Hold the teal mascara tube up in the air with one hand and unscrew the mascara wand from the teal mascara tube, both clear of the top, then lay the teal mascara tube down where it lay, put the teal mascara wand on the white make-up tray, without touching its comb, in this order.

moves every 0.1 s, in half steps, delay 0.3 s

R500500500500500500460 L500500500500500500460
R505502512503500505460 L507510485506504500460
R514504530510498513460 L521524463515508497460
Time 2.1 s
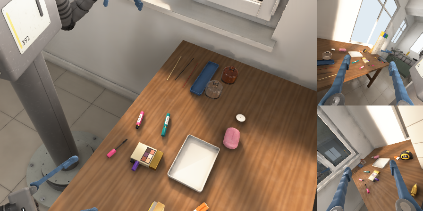C552 R460670322587507549541543420124e325664318 L471649491529507405408474470124e394703539

R524508552516496521500 L539542436525514495500
R533510570522496529460 L553558413535520493460
R536512581526494535460 L559566400541522492461
R538514588526494538460 L561572394543524492500e622466548
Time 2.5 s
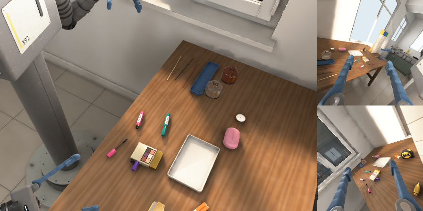C552 R462671325586510550540549422103e326662316 L474652486526512404407476472084e397702542

R540514589527494539469 L562574393546524492500e635460539
R541514590527494539500 L565574393546524492500e645454527
R538512585526494538500 L561570400545522491500e643452514
R533510575524494534500 L558564410539518491500
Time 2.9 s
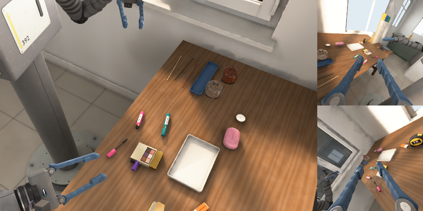C552 R468673338582519555531566431036e332652308 L483662470513532406403485481045e415697549

R530510567521496531500 L552558421536516491500
R526510562518496528500e567458470 L547552427532516493500
R525508558516498527500e559484480 L544550430529516493500
R524508555518498526500e552510489 L544546433529514493500
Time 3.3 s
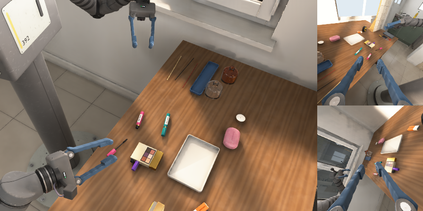C552 R474674351575526561519580443036e344641299 L493673455504552415401492490045e437690551

R528508560519496527500e556532495 L547550427532516493500
R533510570521494531500e567548499 L554556415536520491500
R536510581524494536500 L560564404539522491500
R538510588526494538500 L566568398542524491500
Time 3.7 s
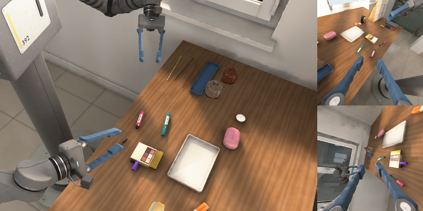C552 R478676361570530564508587451036e353640297 L500681444499565424400496498045e453684545

R540510592527494539500 L565572395545524491500
R540510592527494539500 L567574394545524491500e598438363
R538510588527494539500 L556582400539520491500e578444372
R537510584524494536500 L541590414531516492500e551462394
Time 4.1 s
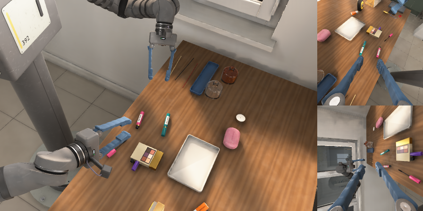C552 R483678374562533571492593464036e365650298 L509691429492580440401499511045e472675530

R533508573521496531500 L523590433519510493500
R526506559518496526500 L510582451
R518504541513498519500 L503562469
R511502525 L500538482501500498500
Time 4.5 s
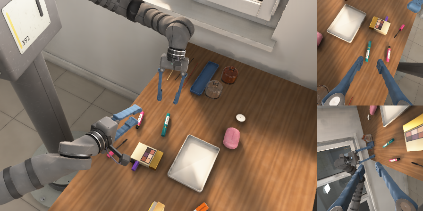C552 R489679387552534578474594476036e379658301 L517705415490590457402499521045e482668512

hold
hold
hold
R499500502
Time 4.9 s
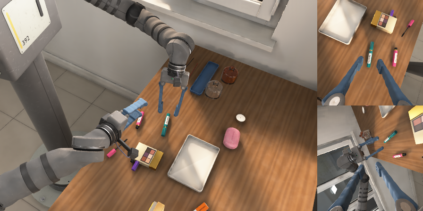C552 R492680392549534580467592481036e385660303 L517712411491591459402500522045e481670508

hold
L498510496500500500485
L498528487
L497542482
L496546480500502500500e495510488
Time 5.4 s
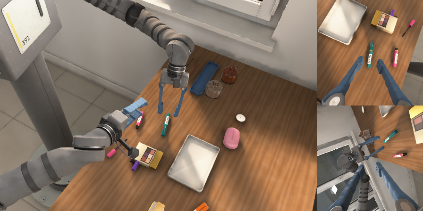C552 R492680393549534580466592481036e385660303 L517713410491591459402500522045e481670507

L497542482e499504492
L498532487
L498522490
hold
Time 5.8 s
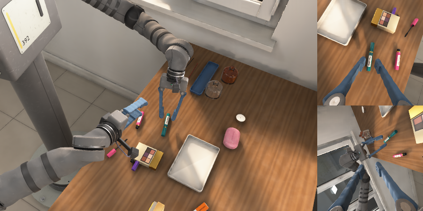C552 R492680393549534580466592481036e385660303 L517719408490591459402500522030e480672505

hold
hold
hold
hold
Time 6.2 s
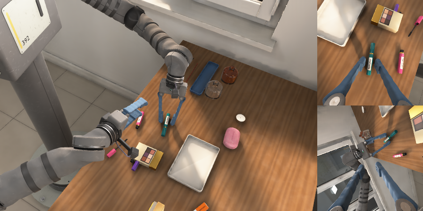C552 R492680393549534580466592481036e385660303 L516722407490591459403500522030e480672504

L500502500500500500490
L500502500500500500490
L500502500500500500490
hold
L500500500500500500475
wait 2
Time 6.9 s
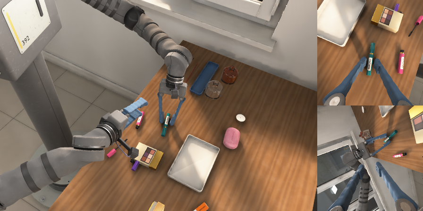C552 R492680393549534580466592481036e385660303 L516722407490591459403500522020e480672504

hold
hold
hold
R500500500510506516500 L500490500
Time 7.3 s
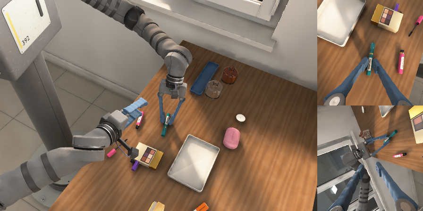C552 R492680393549534580466592481036e385660303 L516722407490591459403500523013e480672504

R500500500528520547500 L500472500
R500500500546532576500 L494446500496504502500
R501500498556540592500 L487422502492508504500
R500500500560542599500 L478408505485514505500
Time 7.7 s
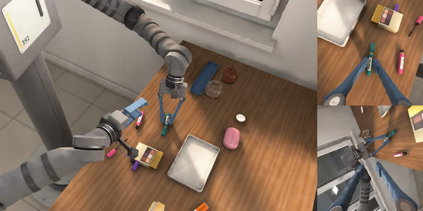C552 R492680393549534580459590487036e385660303 L516721407491591459403500522013e480671505

R500500500562542603500 L466406506478520510500
R500500500562544603500 L457408508474526512500e500494531
R500500500562544603500 L453410510470530514500
R500500500562544603500 L451416508470530514500
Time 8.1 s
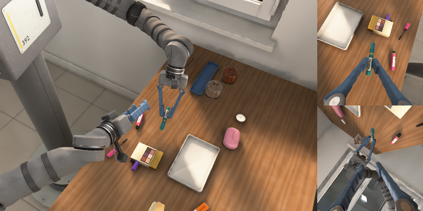C552 R492680393549534580421556524036e386658302 L513708407486588454404500528013e482668508

R500500500562544603500 L454422508471530512500
R500500500564544604500 L462434507474526512500
R500500500564544604500 L468444507478520510500
R500500500554538585500 L478460505485514508500
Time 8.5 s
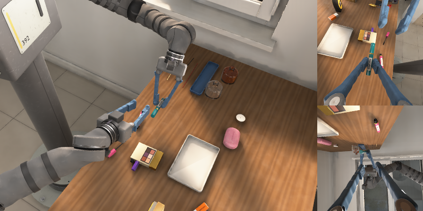C552 R492680393549535580416495553036e386656301 L506694408473578444410499543013e482667513

R500500500534524555500
L494490500496504502500
R501500498507504511500
hold
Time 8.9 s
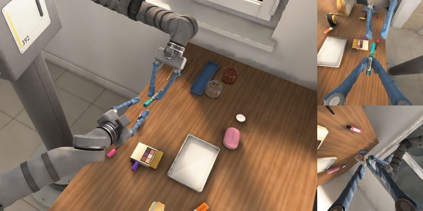C552 R492680393549534580445441559036e387654301 L502687409464571440414500551013e482667515

R500500500
hold
hold
R508506512
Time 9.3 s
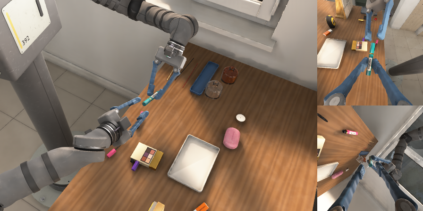C552 R492680393548534580447438558036e387654300 L502687409463571439414500552013e482667515

R516512527
R523516538
R526518540
R524516536
R521514531
R514508520
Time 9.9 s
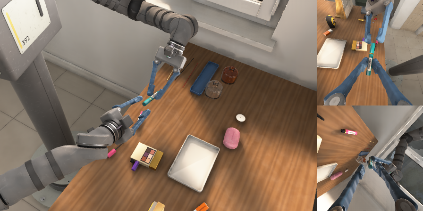C552 R494681397548534581447438558036e391656302 L502687409463571439414500552013e482667515

hold
R502502504
hold
hold
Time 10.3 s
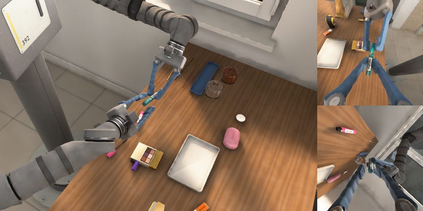C552 R497683401548534581447438558036e395658304 L502687409463571439414500552013e482667515

hold
R500500500500500500464
hold
hold
hold
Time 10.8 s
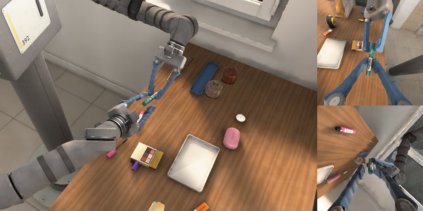C552 R497684401549534580447438558036e395658304 L502687409463571439414500552013e482667515

hold
hold
R500500500489492482500
R500500500469478447500
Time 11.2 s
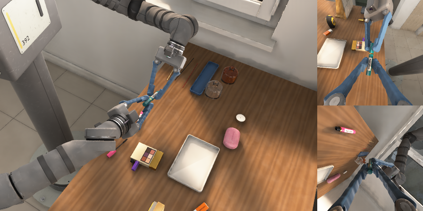C552 R497684401549534580447438558013e395658304 L502687409463571439414500552013e482667515

R500500500448464413500
R500500500435454395500
R500500500430452385500
R500500500428450384500
R500500500428450384500
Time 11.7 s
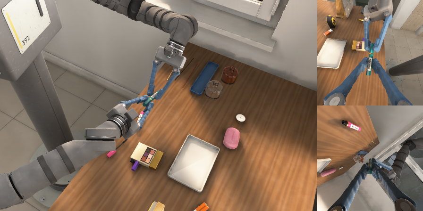C552 R497684401549534580426467559013e395659305 L502687409464571439414500551013e482667515

R500500500428450384500
R500500500428448384500
R500500500427448383500
R500500500427448383500
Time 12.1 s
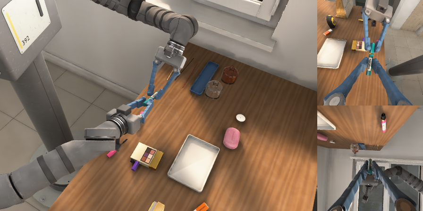C552 R497684401549534580415539535013e394661306 L502687409464571439414500551013e482667515

R500500500427450383500
R498502499429450382500
R498502499429450382500
R500502500427450383500
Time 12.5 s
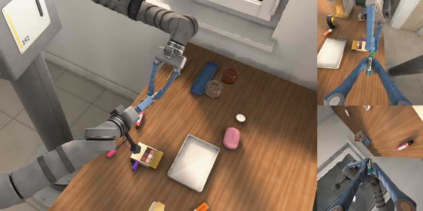C552 R497683401549534580454588490013e394662306 L502687409463571439414500552013e482667515

R500500500427450383500
R500500500427450383500
R500502500427450383500
R500502500427450383500
